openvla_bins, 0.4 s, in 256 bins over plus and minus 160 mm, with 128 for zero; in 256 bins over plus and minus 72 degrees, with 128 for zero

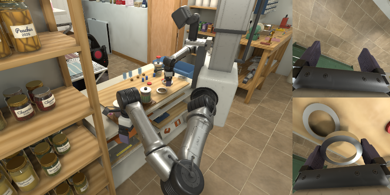R 173 -127 1404, -1 83 56, -5 -56 83, 88. L -67 146 740, 0 83 55, 38 -51 77, 94. Base. Camera 756, 0 -83 -56

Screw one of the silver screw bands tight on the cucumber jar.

85 129 71 129 111 116 202 128 128 128 128 128 128 255 128 128 128
